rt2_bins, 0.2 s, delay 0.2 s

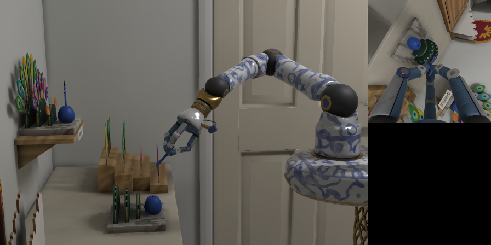R 590 36 982, 62 39 -68, 72 6 69, 0, tips 0 -8 146, 4 5 145, -6 5 143. Base. Camera 662 1621 1394, -7 -98 -20, -100 8 -1

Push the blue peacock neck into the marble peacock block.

0 135 135 131 126 153 124 215 128 127 129 129 129 130 127 128 130 128 128 128
